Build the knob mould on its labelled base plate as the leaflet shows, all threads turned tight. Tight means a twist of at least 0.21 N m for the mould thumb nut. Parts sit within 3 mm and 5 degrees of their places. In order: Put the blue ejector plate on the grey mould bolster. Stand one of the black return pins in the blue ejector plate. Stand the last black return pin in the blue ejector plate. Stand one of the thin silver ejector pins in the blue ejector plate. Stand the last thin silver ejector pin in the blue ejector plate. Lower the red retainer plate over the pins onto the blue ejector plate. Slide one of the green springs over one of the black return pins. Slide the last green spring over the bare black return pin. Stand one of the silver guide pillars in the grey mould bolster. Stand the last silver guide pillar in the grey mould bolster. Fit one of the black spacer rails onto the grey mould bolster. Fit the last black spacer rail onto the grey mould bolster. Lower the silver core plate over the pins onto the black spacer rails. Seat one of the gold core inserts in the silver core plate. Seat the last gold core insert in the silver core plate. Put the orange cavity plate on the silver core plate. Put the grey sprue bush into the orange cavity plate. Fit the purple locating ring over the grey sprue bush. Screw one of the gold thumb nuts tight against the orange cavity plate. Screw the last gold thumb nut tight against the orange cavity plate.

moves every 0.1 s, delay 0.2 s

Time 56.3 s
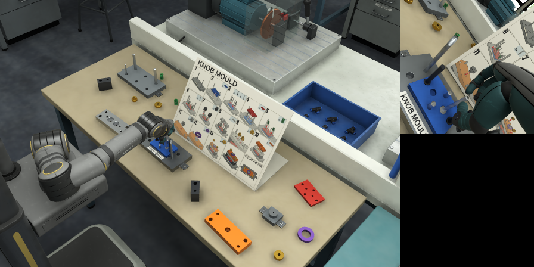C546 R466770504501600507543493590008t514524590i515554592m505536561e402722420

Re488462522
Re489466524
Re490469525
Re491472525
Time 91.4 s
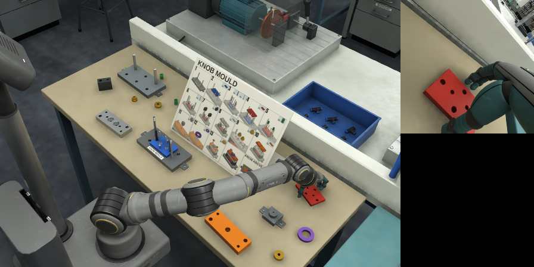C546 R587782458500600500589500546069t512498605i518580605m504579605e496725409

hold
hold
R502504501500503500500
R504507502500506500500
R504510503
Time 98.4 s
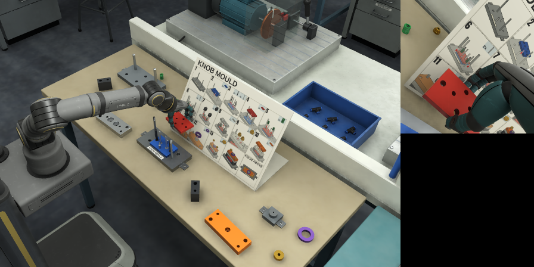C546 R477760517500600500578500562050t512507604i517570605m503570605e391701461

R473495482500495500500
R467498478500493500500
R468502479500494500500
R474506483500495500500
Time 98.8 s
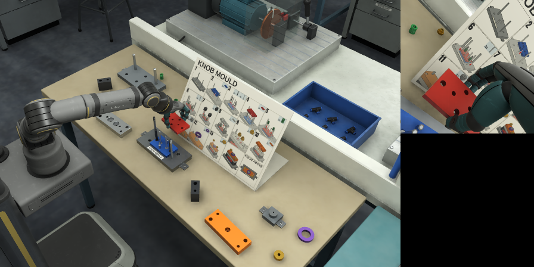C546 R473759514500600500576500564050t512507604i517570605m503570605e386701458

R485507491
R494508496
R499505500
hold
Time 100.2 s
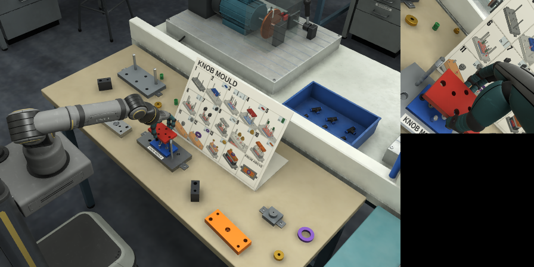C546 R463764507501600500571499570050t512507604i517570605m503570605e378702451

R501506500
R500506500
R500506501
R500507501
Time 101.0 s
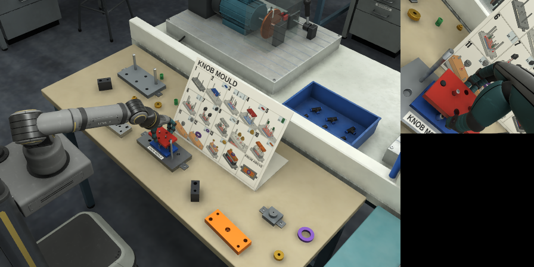C546 R463769507501600500571499570050t512507604i517570605m503570605e379703451

R500506501
R500506501
R500507501
R500507500
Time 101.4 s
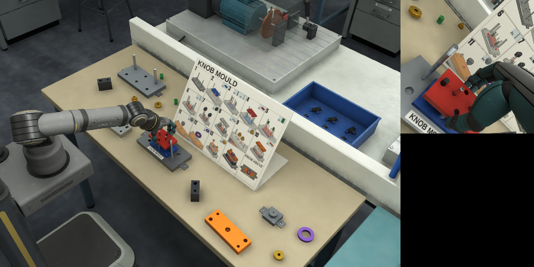C546 R463771507501600500571499570050t512507604i517570605m503570605e380703451

R501507500
R501506500
R501506501
R500506501
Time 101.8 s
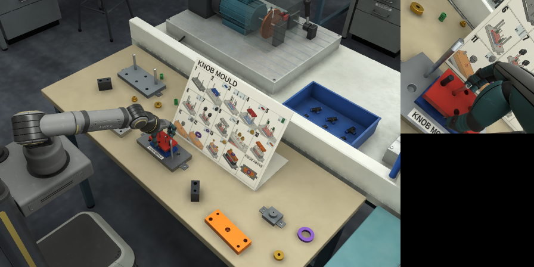C546 R463774507501600500571499570050t512507604i517570605m503570605e381704450

R500506501
R500506500
R500506500
R500506500
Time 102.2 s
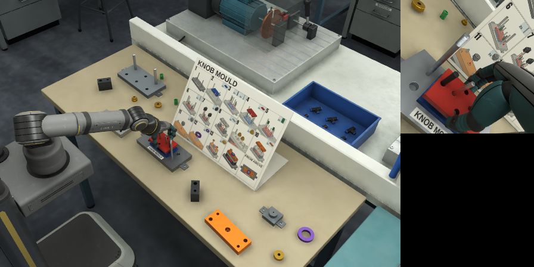C546 R463776507501600500571499570050t512507604i517570605m503570605e381704450

R500506500
R500505500
hold
hold
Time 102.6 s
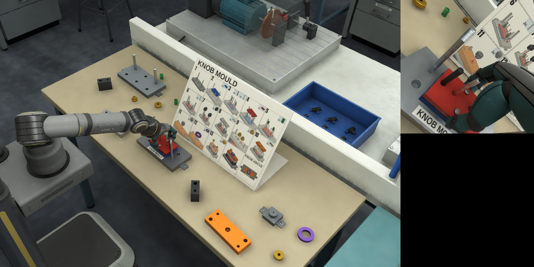C546 R463779507501600500571499570050t512507604i517570605m503570605e382704450

hold
Rt500515498i500490499m500494499
Rt500499500i500499500m500499500
R500499500i500501500m500501500
R500498500t500499500i500502500m500502500
Rt500499500i500502500m500502500
R500496501t500498500i500502500m500502500
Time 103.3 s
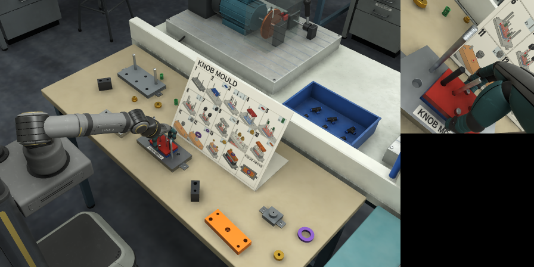C546 R463779507500600500571500570054t512505604i517572605m503572605e382704451

R500490501t500493500i500507500m500507500
R501483501t501494500
R501475500t501497500i500503500m500503500
R501472500
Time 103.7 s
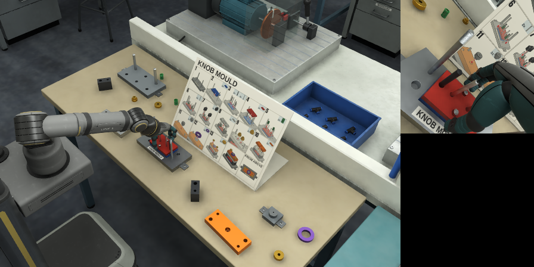C546 R463776507501600500571499570065t512500604i517578605m503578605e381704451

R500478501m500499500
hold
hold
hold
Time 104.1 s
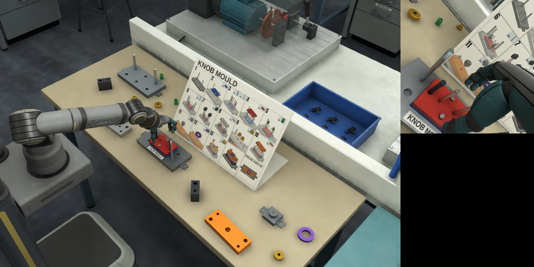C546 R462768507501600500571499570065t513500604i517578605m503578605e379703451

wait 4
R501501501
hold
R501500500
hold
hold
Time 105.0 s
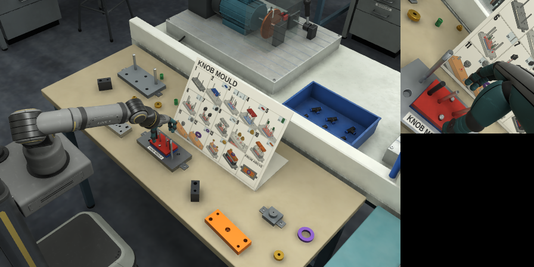C546 R463768507501600500571499570065t513500604i517578605m503578605e379703451

R499487504t500507500i500494500m500494500
R497475509500502501500t500512500i500489500m500489500
R489467520500504500500t500505500i500498500m500499500
R481469531500507500500t500513500i500492500m500496500e483480520
R482477543500509500500t500502500i500497500m500497500
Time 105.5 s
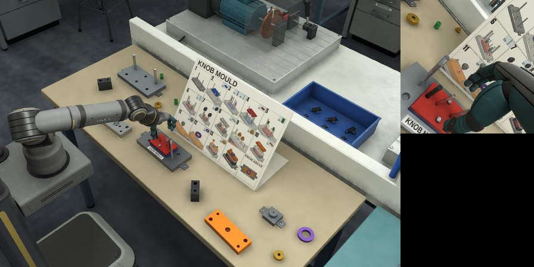C546 R462762509500600500572500569051t513507604i517571605m503571605e377700453

R490484551500511501500t500505500m500497500
R501494559500513501500t501514498i500490499m500493499
R508501562500514501500t500499500i500499500m500499500
R512506558500514500500t500508499i500493499m500495499e512484563
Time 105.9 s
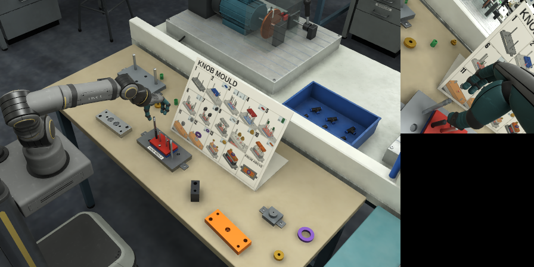C546 R457755522500600500579500562043t513512605i517567605m503569605e373693462

R514507550500512499500t499493500i500504500m500500501e518494547
R516508546501511499500t499495500e528504529
R519515548501512499500m500501500e540513524
R522523553500513499500
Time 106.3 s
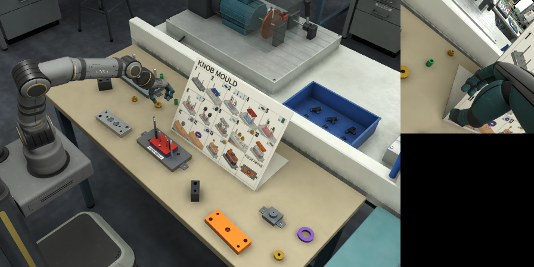C546 R460756543499600500588501547033t513519604i517562605m503565605e378687484

R523532554500513499500e552527532
R521538549499512499500e552533530
R516540536500509499500e544534521
R510537522500506499500e533529513
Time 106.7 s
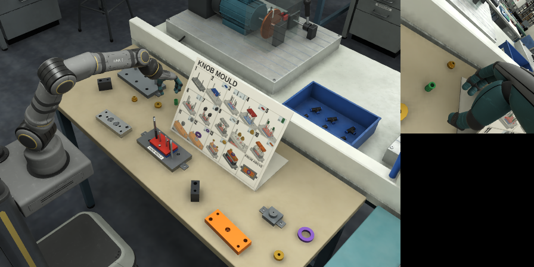C546 R468764564499600500595501531041t512513604i517566605m503566605e399696496

R504527510e520520504
R501517503e512512500
hold
R501503499
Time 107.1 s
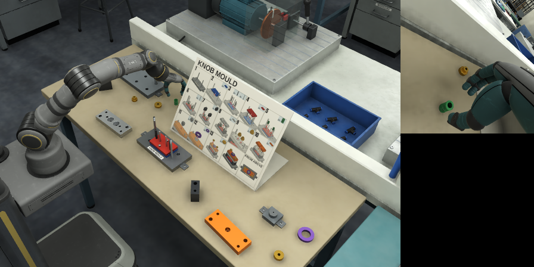C546 R471776572500600500597500525041t512512604i517566605m503566605e408704499

hold
R500501500
hold
R500501500t500504500i500497500m500497500
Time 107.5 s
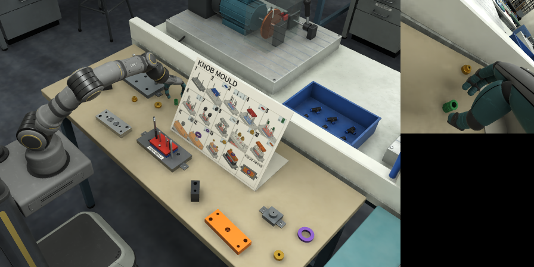C546 R471777572500600500597500525041t512512604i517566605m503566605e408705498

R500506499t500506500i500495500m500495500
R500511499
R500517499t500504500i500496500m500495500e507508500
R501518499t500504500i500496500m500496500e510511498
R501513499i500496500m500495500e508509498
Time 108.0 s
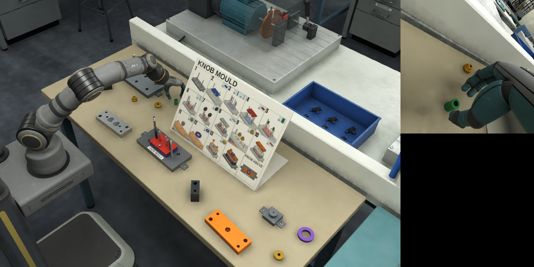C546 R471779571500600500597500525033t512517604i517562605m503562605e409705499

Rt500503500i500496500m500496500e504505499
Rt500504500i501496500m500496500
Ri501496500m500496500
Rt500504500i500496500m500496500
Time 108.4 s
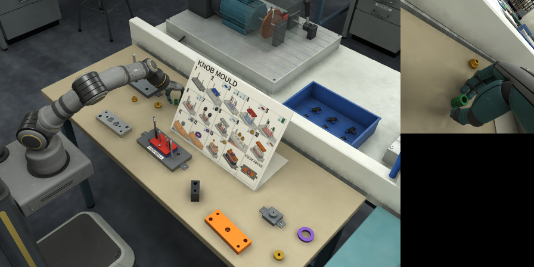C546 R471784571500600500597500525024t513521604i517557605m503557605e411708498

Rt500504500i500496500m500495500
Rt500504500i500496500m500495500
Rt500504500i500496500m500495500
Rt500504500i500496500m500495500
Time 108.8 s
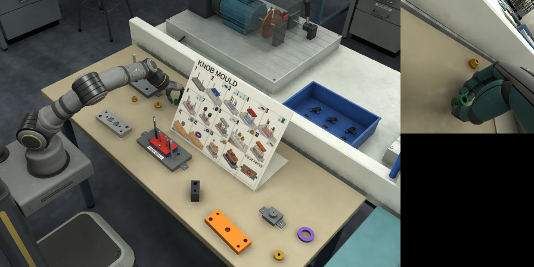C546 R471784571500600500597500525015t513525604i518553605m503552605e411708498

Rt500499500i500501500m500495500
Rt500501500i500499500m500499500
Rt501505498i500497499m500500499
Rt501511497i499494498m500499499
